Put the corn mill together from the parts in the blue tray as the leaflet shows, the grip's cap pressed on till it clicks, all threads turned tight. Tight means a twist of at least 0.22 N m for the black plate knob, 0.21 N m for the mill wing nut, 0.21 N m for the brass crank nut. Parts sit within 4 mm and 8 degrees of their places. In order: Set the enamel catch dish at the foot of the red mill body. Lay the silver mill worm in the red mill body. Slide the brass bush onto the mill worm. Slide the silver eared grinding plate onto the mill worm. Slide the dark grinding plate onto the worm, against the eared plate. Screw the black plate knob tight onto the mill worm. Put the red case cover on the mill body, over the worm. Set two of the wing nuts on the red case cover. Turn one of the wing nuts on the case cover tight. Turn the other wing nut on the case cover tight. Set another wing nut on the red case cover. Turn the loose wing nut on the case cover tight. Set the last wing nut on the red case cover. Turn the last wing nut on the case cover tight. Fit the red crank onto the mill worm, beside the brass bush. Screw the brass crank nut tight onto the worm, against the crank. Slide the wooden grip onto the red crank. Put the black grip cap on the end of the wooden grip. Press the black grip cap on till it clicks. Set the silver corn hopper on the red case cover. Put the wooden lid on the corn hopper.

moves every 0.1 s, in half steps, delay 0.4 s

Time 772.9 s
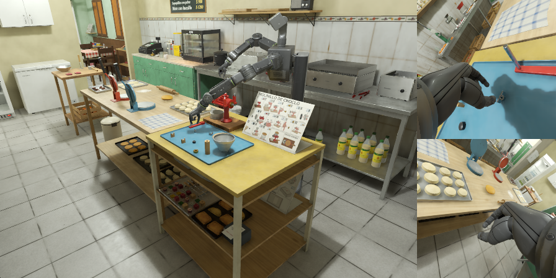C525 R529635866500600499402500521005t513527605i513552605m506537562r492534555l482533550e611563902 L472675689500600500600500501013t512479604i512442605m506463562r492466555l482467550e560594689

L504530501
L504522501
L504518501
hold
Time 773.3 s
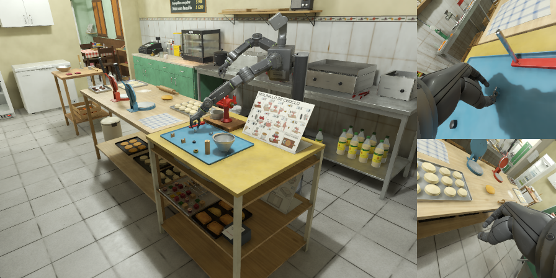C525 R529635866500600499402500521005t513527605i513552605m506537562r492534555l482533550e611563902 L473684688500600500600500503013t512479604i512442605m506463562r492466555l482467550e558600693

hold
hold
Lt500498500i500502500
Lt500495500i500504500
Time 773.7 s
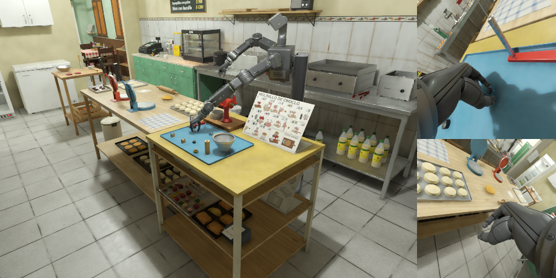C525 R529635866500600499402500521005t513527605i513552605m506537562r492534555l482533550e611563902 L473688688500600500600500503013t512479604i512442605m506463562r492466555l482467550e557602694

hold
Li500505500
Lt501497500i501505500
Lt501497500i501505500
Lt501497500i501506500
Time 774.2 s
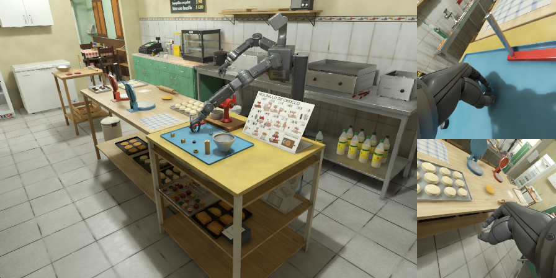C525 R529635866500600499402500521005t513527605i513552605m506537562r492534555l482533550e611563902 L473689688500600500600500503010t512476604i512444605m506463562r492466555l482467550e557603695

Lt500496500i501506500
Lt500498499i500505498
Lt501492497i502510496m500500499r500500498l500500499
Lt501486495i502515494m500500497l501500498
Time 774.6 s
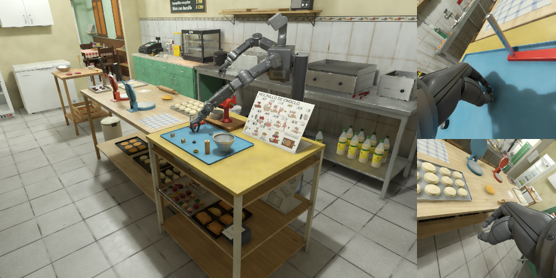C525 R529635866500600499402500521005t513527605i513552605m506537562r492534555l482533550e611563902 L473689688500600500600500503005t513473604i513448606m506463562r492466555l482467550e557603695

Lr500500497
Lt501485495m500500497l501500498
Lt502486495m500500497r500500498l500500498
Lr500500498l500500498
